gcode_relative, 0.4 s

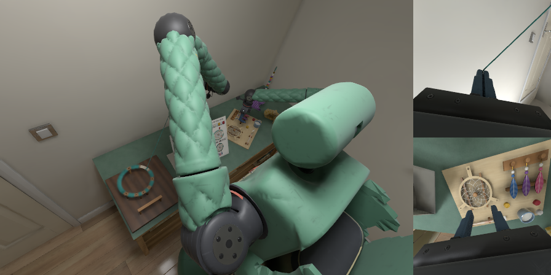R 621 -612 169, 0 1 -100, 40 -92 -1, 41. L 787 -165 519, 78 61 -13, -60 79 12, 2. Base. Camera 62 371 1130, 42 -49 -76, -61 -78 16

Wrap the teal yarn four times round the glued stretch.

T2 G91 G1 X-0.6 Y1.8 Z-5.4 A-0.8 B0.1 C1.3 S4.6
